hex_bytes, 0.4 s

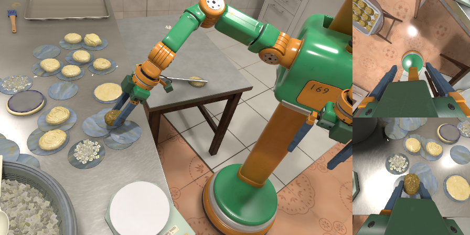R -110 537 485, -50 85 -15, -26 1 97, 40. L 366 432 317, 0 100 0, -89 0 46, 80. Camera 1394, 9 73 68, 99 -12 0

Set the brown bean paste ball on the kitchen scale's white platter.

7B93A37119607F659D800800800800800800800000
